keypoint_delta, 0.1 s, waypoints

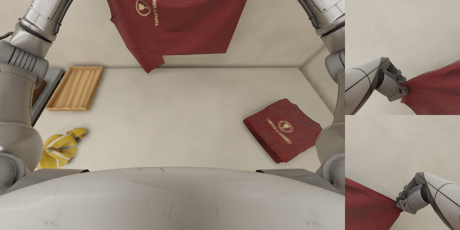R 320 121 735, 0 79 61, -1 -61 79, 0, tips 17 40 135, 25 53 135, 8 52 136, -11 51 132. L -280 129 736, 0 79 61, 0 61 -79, 0, tips 16 -37 134, 25 -53 135, 7 -53 137, -11 -51 132. Base. Head 0 60. Camera 674, 0 87 49, 100 0 0

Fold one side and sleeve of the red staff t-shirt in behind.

R500498501501501499501501499t505537481i495480490m498489494r500501500 L500497502500502498500503498t502479492i497511495m499508496r500500500 B500499501 E495499
